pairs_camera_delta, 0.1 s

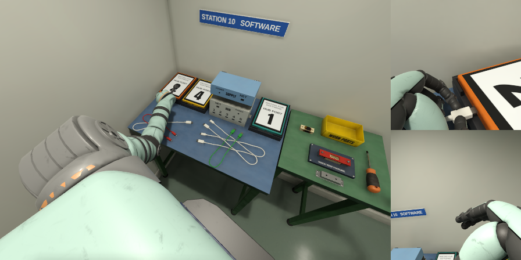R 418 -57 97, -61 -12 78, 64 -65 40, 81, tips 13 -10 103, 18 89 104, 3 90 105. L -166 -184 925, 29 0 96, 90 34 -28, 3, tips 14 -27 90, 17 -48 92, 5 -38 53. Base. Head 43 52. Camera 658, -3 -60 -80

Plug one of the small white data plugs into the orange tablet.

L: position x=+0 y=+0 z=+0 grip=-3 thumb thumb_x=+2 thumb_y=-9 thumb_z=-4 index index_x=+1 index_y=+9 index_z=-5 middle middle_x=+0 middle_y=+0 middle_z=+0 | base forward=+0 left=+0 turn_left=+0.0
